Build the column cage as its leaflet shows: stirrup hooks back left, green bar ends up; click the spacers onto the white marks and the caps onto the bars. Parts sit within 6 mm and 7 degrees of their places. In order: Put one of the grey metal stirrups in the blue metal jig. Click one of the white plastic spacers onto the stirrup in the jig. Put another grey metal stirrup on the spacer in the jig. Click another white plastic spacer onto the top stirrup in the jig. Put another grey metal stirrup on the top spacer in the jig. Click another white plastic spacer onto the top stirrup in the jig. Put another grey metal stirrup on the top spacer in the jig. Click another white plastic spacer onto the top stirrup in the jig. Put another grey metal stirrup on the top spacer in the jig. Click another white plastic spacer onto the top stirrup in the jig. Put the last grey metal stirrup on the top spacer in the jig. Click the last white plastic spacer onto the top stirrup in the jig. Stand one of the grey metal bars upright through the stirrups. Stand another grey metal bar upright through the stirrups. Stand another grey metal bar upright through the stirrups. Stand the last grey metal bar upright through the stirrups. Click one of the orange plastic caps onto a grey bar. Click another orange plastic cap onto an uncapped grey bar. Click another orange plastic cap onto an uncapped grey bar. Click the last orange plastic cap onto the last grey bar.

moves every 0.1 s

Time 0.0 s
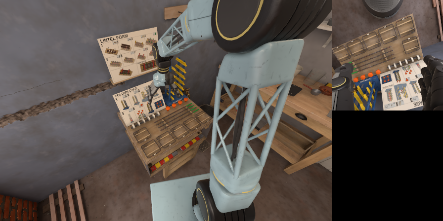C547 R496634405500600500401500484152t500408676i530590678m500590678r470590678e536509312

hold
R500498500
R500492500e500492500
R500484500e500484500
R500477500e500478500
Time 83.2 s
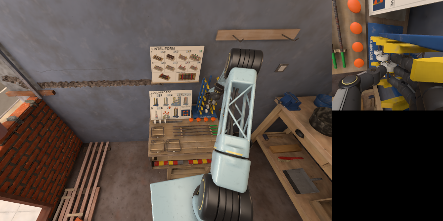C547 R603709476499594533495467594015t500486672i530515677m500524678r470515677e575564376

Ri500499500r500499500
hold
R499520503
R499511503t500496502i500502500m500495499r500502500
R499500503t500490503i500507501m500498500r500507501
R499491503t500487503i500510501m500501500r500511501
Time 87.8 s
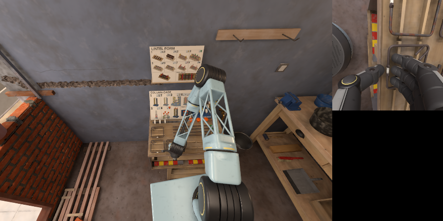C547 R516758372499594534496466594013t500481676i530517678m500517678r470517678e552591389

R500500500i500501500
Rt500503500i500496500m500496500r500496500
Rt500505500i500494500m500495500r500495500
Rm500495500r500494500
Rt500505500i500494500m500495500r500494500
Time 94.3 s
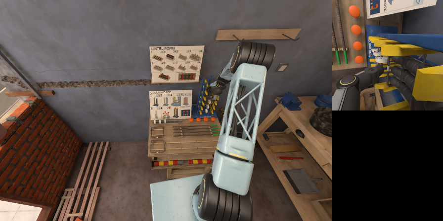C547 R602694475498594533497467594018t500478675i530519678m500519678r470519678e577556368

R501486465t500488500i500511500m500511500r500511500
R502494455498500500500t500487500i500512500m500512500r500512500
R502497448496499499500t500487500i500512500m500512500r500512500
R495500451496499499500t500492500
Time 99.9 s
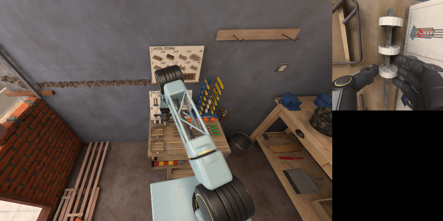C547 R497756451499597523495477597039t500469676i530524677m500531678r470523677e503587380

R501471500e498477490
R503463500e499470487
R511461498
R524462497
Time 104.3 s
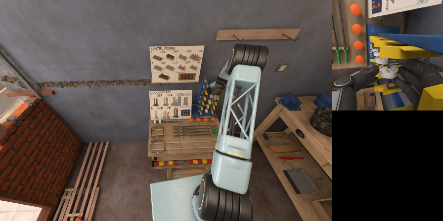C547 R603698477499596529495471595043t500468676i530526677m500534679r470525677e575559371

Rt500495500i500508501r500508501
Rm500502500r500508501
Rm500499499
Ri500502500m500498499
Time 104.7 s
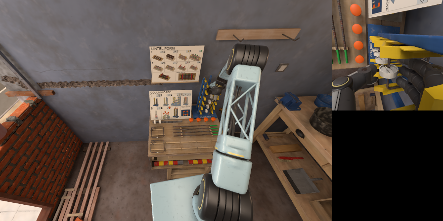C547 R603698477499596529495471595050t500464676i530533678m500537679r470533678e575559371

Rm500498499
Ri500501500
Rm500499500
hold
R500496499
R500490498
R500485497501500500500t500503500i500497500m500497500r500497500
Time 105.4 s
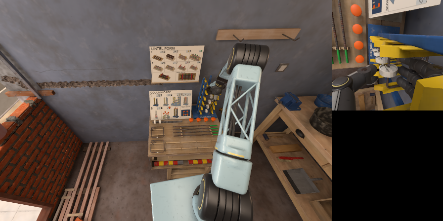C547 R603696476499596529495471595048t500463676i530534678m500535678r470534678e575558370

R500483496502500500500t500507500i500494500m500494500r500493500
R501485497t500510500i500491500m500491500r500490500
R501490498501500501500t500512500i500489500m500489500r500489500
Rt500512500i500489500m500489500r500489500
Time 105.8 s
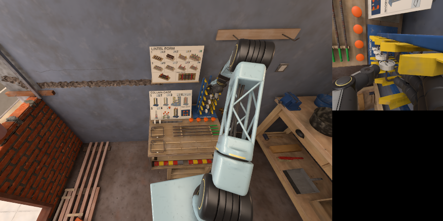C547 R603690475498595532495468595031t500472676i530526678m500526678r470525678e575554367

Rt500505500i500496500m500490500r500495500
R499500500t500505500i500496500m500496500r500495500
Rt500501500i500500501m500501500r500499500
Rt500506498i500497499m500499499r500497499
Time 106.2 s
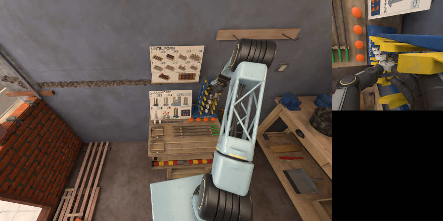C547 R603690475498595532495468595017t500479676i530520678m500519678r470518678e575554367

Rt500501500i500499500m500499500r500499500
Rt500502500i500498500m500499500r500499500
Rt500507498i500495499m500497499r500496499
Rt500500501i500499500m500500501r500499500
Rt500501500i500499500m500499500r500499500
Rt500497502m500500501r500502501
R500501500m500499500
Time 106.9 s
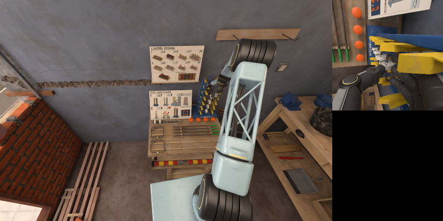C547 R603690475498595532495468595012t500483675i530516678m500518678r470516678e575554367

R500502501t500498500
R500504501t500499500
R500506501
R500508500
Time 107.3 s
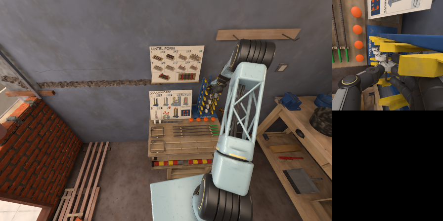C547 R603691476498595532495468595013t500481676i530517678m500518678r470517678e576554367

R500511500
R500515500
R500518501m500496500
R500520501m500495500
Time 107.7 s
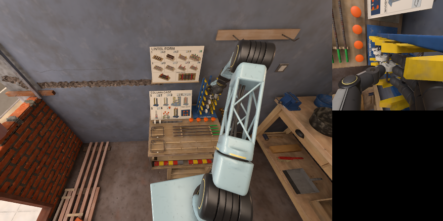C547 R603692476498595533495467594015t500483674i530517678m500521678r470517678e576555369

R500521502m500497500r500499500
R500522502t500500501i500499500m500496499r500498500
R500522502t500501500i500498499r500497499
R500522503t500500501
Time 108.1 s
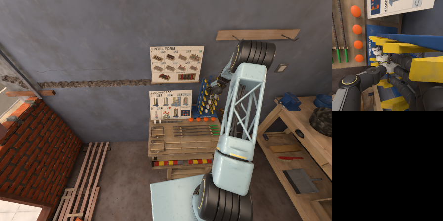C547 R603693476498594533495467594016t500485673i530516678m500524678r470516678e577555369

hold
hold
R500510504m500494500
R500499504t500500501m500498500
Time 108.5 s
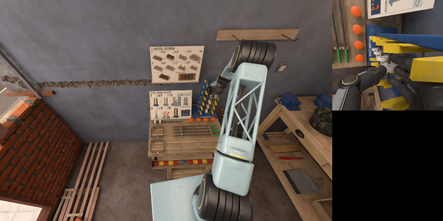C547 R603693475498594533495467594015t500485673i530515677m500524678r470514677e577555368

R500490503t500499500i500501500m500501500r500501500
R500483500t500495503i500502501m500501500
R500479487t500499501i500500501m500498499
R501482471t500501500i500498500m500496499r500499500
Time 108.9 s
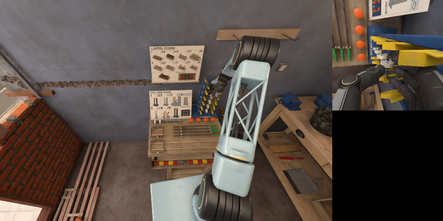C547 R603686472498595532495468595017t500483675i530516678m500523678r470515677e575551364

R503487457t500498501i500501500m500499500r500502500
R502494448m500497500
R498500445499500500500m500497501r500502501
R492505446m500496501
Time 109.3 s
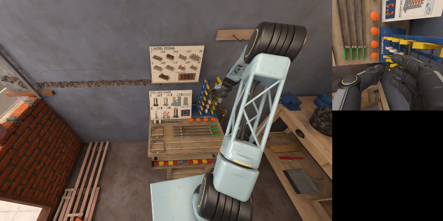C547 R603684451498595532495468595016t500481675i530517678m500520678r470517678e577538353

R478511454498500499500t500501500m500501500
R466517462t500499500m500498500
R457521470498500499500
R454522473
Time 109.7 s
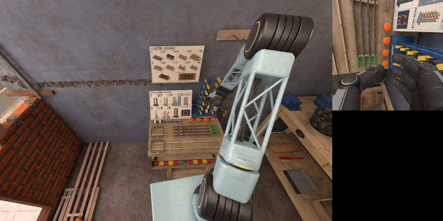C547 R589691436500595531495469595014t500481676i530517678m500518678r470517678e573532348

R454522474498500500500
R454522474498500500500m500499500
R454521475
R453521475499500499500
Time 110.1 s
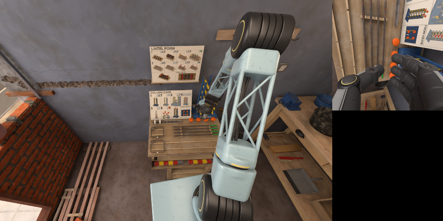C547 R570700425500596529495471596014t500480676i530517678m500517678r470517678e563532350

R453522474
R453522474499500500500
R454522474499500500500
R455522474
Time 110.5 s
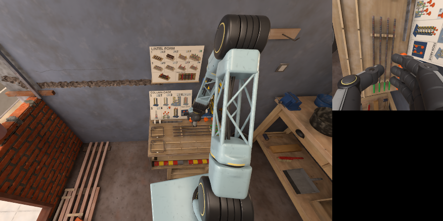C547 R551709414501596528495472596014t500480676i530517678m500517678r470517678e551534354

R454522474
R454522474
R454522473501500500500e477513512
R453521474e478514513
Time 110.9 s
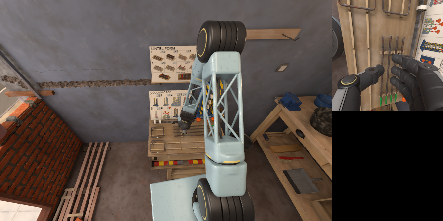C547 R532718403501596529495471595014t500480676i530517678m500517678r470517678e540538358

R454521474501500501500e475516513
R453522474501499501500e472518513
R454523473501499501500e471520513
R454522473502500501500e469521513
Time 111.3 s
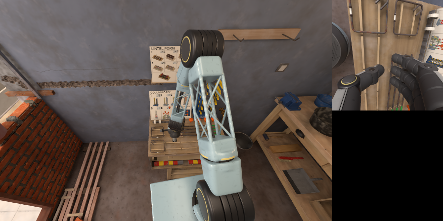C547 R515726394500595530494470595014t500480676i530517678m500517678r470517678e528545364

R454521474e466523511
R454522474502500501500
R454522473
R455522473502500501500
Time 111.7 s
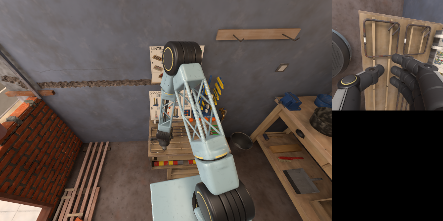C547 R496735383500594533495467594014t500480676i530517678m500517678r470517678e513555368

R459525471
R467530469
R480530472
R492526478
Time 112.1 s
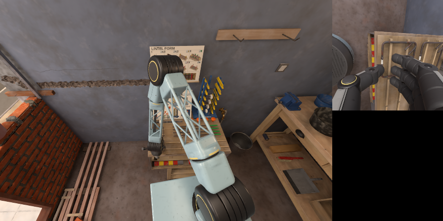C547 R483746371499594534495466594014t500480676i530517678m500517678r470517678e498569371

R498515487
R500506494
hold
hold
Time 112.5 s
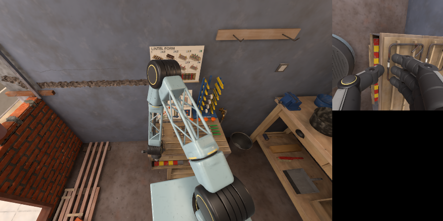C547 R482751367499594534495466594014t500480676i530517678m500517678r470517678e497574373

R500499501
hold
R500499501
R501499501
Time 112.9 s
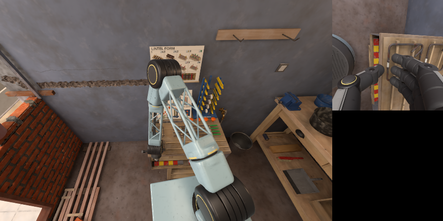C547 R482750368499594534495466594014t500480676i530517678m500517678r470517678e497574373

hold
hold
hold
R500509504
R501517507501500500500
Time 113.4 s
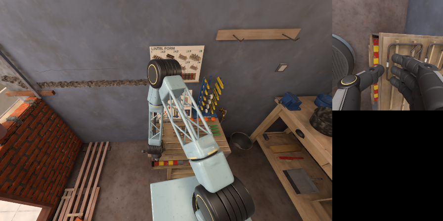C547 R482751369499594534495466594014t500480676i530517678m500517678r470517678e497575373

R501520508
R500517507e503519510
R500510504
hold
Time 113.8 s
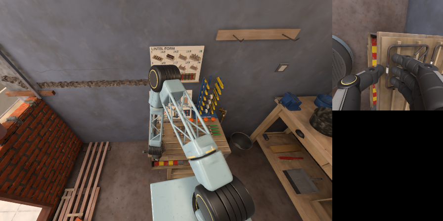C547 R482758371499594535495465594014t500480676i530517678m500517678r470517678e497583377

Rr500501500
Rt500501500i500499500m500499500r500498500
Rt500504500i500496500m500496500r500495500
hold
Rt500504500i500496500m500496500r500495500
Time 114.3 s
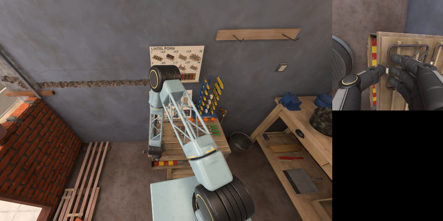C547 R482758371499594535495465594009t500482676i530514678m500514678r470513678e497583377

Rt500505500i500496500m500495500r500495500
Rt500505500i500496500r500495500
Rt500499500i500496500m500495500r500500499
Rt500506497i500498499m500497499r500496498
Rt500519491i500492496m500491496r500490495
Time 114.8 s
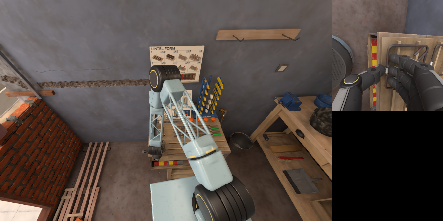C547 R482758371499594535495465594004t500483676i530511678m500510679r470510678e497582377

Rt500530484i500486493m500486493r500484493
Rt500532482i500485493m500484492r500483492
Ri500484493r500483492
hold
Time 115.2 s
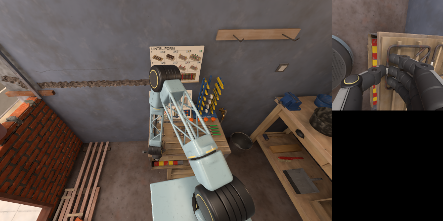C547 R482758371499594535495465594000t500486675i530510677m500509678r470509677e497583377

Rt500530483
hold
R500497501
R501483502
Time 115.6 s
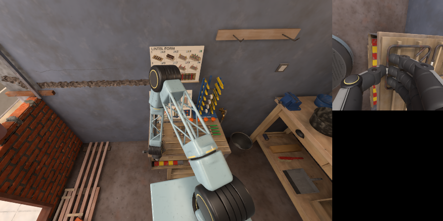C547 R482758371499594535495465594000t500486675i530510677m500509678r470509677e497582377

R504468503
R514458506
R527457510499500500500
R538462515
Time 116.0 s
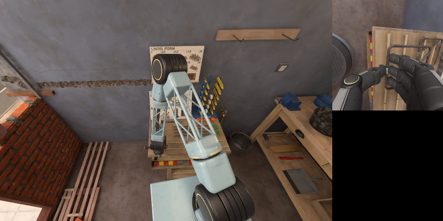C547 R488743374499594535495465594000t500486675i530510677m500509678r470509677e504566371

R545469518498500500500
R548473520497500499500
R549474521497500499500
R549473521498500499500
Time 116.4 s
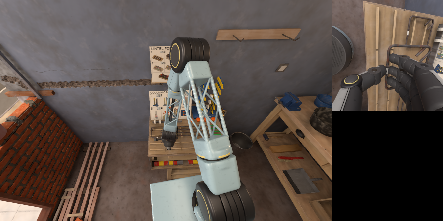C547 R507731381499595531495469595000t500486675i530510677m500509678r470509677e522551367

R549473520498501499500
R549473520498501499500
R549474520498500499500
R549474520498500499500
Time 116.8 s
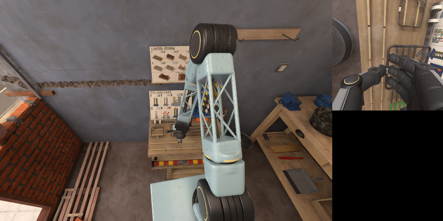C547 R527720389500596528495472596000t500486675i530510677m500509678r470509677e537539359

R549474521
R548474520499500500500
R548474519t500529484m500483492
R549473520
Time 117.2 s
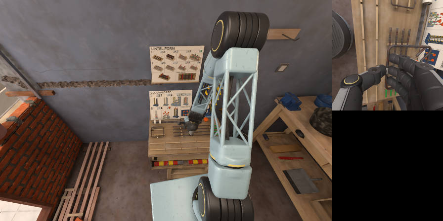C547 R547710398500597526495474596000t500486675i530510677m500509678r470509677e550531351

R548473520
R548474520501500500500
R549474519502500500500
R549474519503500500500
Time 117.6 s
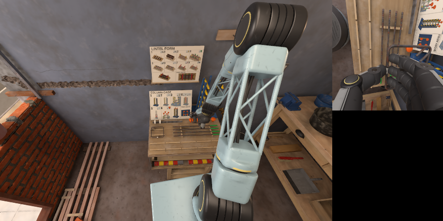C547 R567699406500596527495473596000t500486675i530510677m500509678r470509677e563526342

R548473520503501500500
R548474519503500500500
R548474519503500501500e527496482
R549474520503500501500e525498484
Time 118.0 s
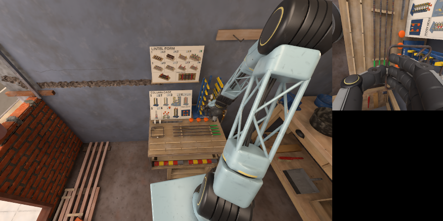C547 R584690413500595530495470595000t500486675i530510677m500509678r470509677e575523334

R546475523503500501500e524500488
R539480532503500500500e520505497
R529485540503500500500
R516493542
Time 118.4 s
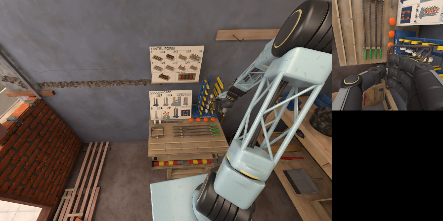C547 R603680427499594533495466594000t500486675i530510677m500509678r470509677e582525333

R505498536502500500500
R500501521
R499500507
hold
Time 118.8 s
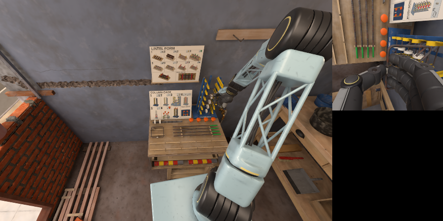C547 R604680436498594534495466594000t500486675i530510677m500509678r470509677e583529338

hold
hold
hold
hold
R500500500
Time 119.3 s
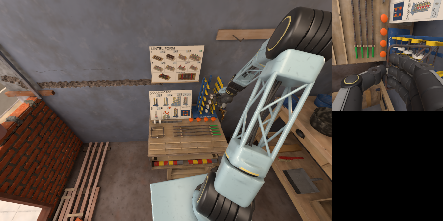C547 R604679436499594535495465594000t500486675i530510677m500509678r470509677e583529338

hold
R501500499i500484492m500483491r500484493
hold
hold
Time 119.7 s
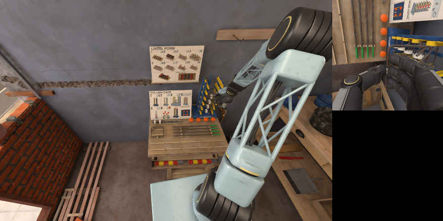C547 R605679436499594535495465594000t500486675i530510677m500509677r470509678e583529338

R499500517498500500500
R498501534496500500500
R497502549495499500500
R498502552496499500500
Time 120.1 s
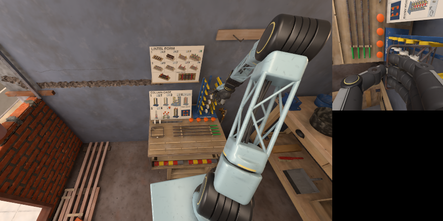C547 R604680448498595530495470595000t500486675i530509677m500509677r470509678e580534346

R499500551498499500500
R499500548
R497500543
R497500537
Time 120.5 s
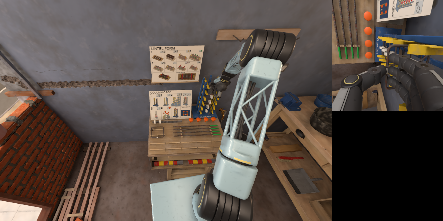C547 R603680468497596528494472596000t500486675i530509677m500509677r470509678e578545359

R498501528
R499502520500500500500t500522489i500488495m500487494r500487495
R500502511t500508497i500496498m500495498r500496498
R500501505t500499500i500501500m500501500r500501500
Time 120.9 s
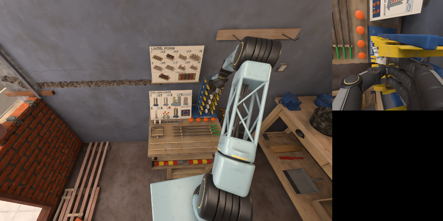C547 R603681477497596527494473596001t500486675i530510677m500509677r470509678e577552365

hold
Rm500501500r500501500
Rt500500499i500500499
Rt500498499i500503499m500502499r500503499
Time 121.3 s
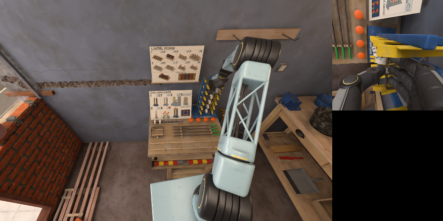C547 R603681477498596528494472596005t500483675i530512677m500511678r470511678e577552365

Rt500497499m500503499r500503499
Ri500503500
Rt500498501i500502501m500504501r500503501
Ri500502501r500504501
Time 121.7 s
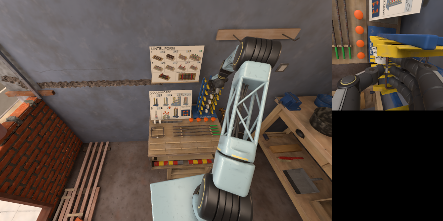C547 R603681477498596528494472596011t500481675i530515677m500515677r470514678e577552365

Rt500500501i500502501m500503501
Ri500502501
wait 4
R499499500
hold
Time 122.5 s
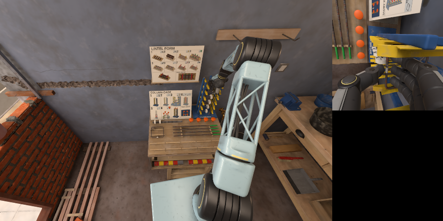C547 R603681477498596528494472596013t500481675i530517678m500517678r470517678e577552365

hold
hold
R501490494504500500500t500498500i500502500m500502500r500502500
R501482486507500500500t500494500i500506500m500506500r500506500
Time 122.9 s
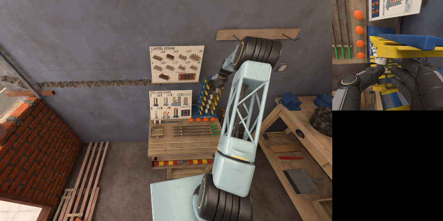C547 R602680476497596529494471595014t500481675i530517678m500517678r470517678e577550363

R502482472505501500500t500491500i500509500m500509500r500509500
R501490461500501500500t500489500i500511500m500511500r500511500
R500497454497500500500t500488500i500512500m500511500r500511500
R499498450496500500500t500488500i500511500m500511500r500511500
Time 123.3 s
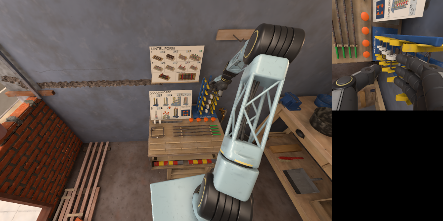C547 R603675465498594533495467594032t500472676i530527678m500527678r470527678e578539352

R494502453496501500500t500492500
R485508463496501500500
R470518479496500500500
R459524491497500500500
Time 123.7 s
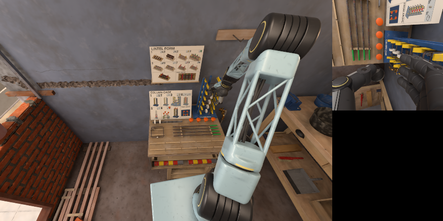C547 R597678447498596528495472596050t500462676i530536678m500536678r470536678e575532347

R453528497497500500500
R451530498
R452529499498500500500
R451529499498500501500
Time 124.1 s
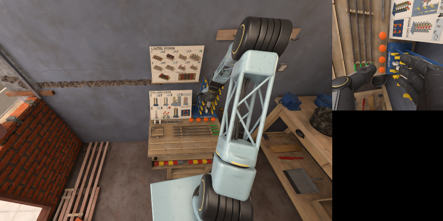C547 R577690446498597525495475597051t500462676i530536678m500536678r470536678e564536354

R451529499498500501500
R452529499498500500500
R451528499
R450528499499500500500
